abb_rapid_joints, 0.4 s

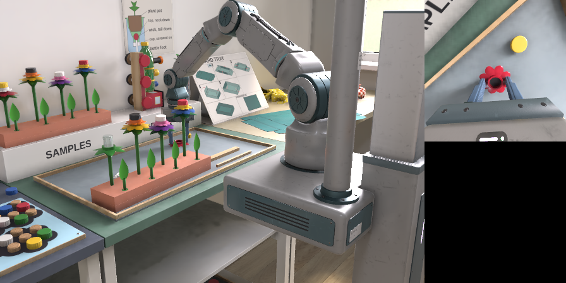R joints 19 58 15 74 -16 50 30, 675 -115 804, -1 0 -100, -51 -86 0, 45. Torso joints 508. Base. Camera -442 908 1267, 65 -70 -30, -74 -68 -1
MoveAbsJ [19.0,58.3,14.6,74.3,-16.5,49.8,30.1], vmax, fine, tool0;
g_MoveTo 44.9;
Set_torso [508.2];
Set_base [0.0,0.0,0.0];

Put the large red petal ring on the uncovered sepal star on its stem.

MoveAbsJ [19.0,58.3,14.6,74.4,-16.5,49.7,30.1], vmax, fine, tool0;
g_MoveTo 29.1;
Set_base [-0.2,0.0,0.0];
